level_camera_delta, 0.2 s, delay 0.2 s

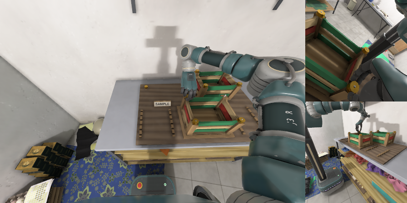R 195 429 396, 0 100 0, 4 0 -100, 23, tips 15 27 124, 24 65 125, 6 66 125, -10 40 66, -22 39 60. Base. Camera 1393, -1 77 64, 100 1 0

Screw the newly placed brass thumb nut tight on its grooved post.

R501500500500527500482t502517494i499492497m500492496r500500497l501500497 B500500500
